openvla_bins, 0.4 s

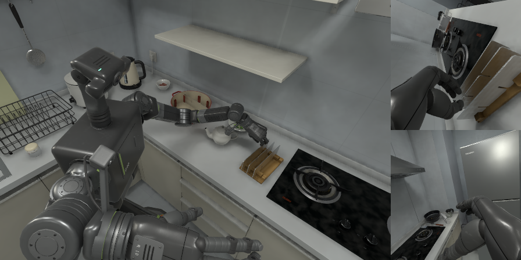R 41 154 331, 74 12 66, 64 16 -75, 96, tips 15 -12 123, 21 106 124, 4 106 125, -13 107 122, -28 104 102. L 336 64 1112, 41 49 77, -66 -42 62, 11, tips 15 -34 124, 21 -60 125, 4 -60 126, -9 -38 58, -21 -38 54. Base. Camera 907, 3 -75 -66

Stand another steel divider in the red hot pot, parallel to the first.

128 129 128 128 128 128 255 128 128 128 128 128 128 128 128 128 128 128 128 128 128 128 140 144 119 129 128 129 27 128 128 128 128 128 128 128 128 128 128 128 128 128 128 128 128 128 128
